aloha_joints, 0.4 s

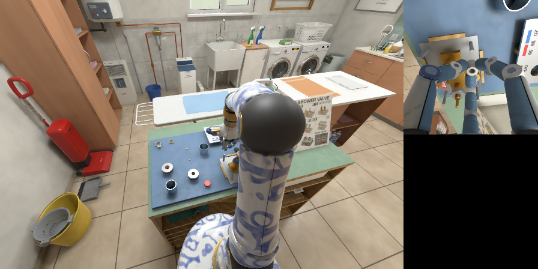R joints 4 13 -12 109 4 56 19, 465 -108 147, 5 -1 -100, 80 -60 5, 13, tips 0 -13 146, 14 8 146, -13 7 147. Torso joints 506. Base. Camera 20 130 685, 71 -18 -68, -25 -97 0
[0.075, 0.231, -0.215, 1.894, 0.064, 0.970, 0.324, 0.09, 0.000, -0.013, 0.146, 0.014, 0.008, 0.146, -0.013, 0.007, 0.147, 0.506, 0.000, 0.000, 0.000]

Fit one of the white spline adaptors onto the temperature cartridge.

[0.158, 0.138, -0.285, 1.988, 0.052, 0.978, 0.280, 0.00, 0.000, -0.008, 0.144, 0.007, 0.005, 0.143, -0.005, 0.003, 0.143, 0.506, 0.000, 0.000, 0.000]
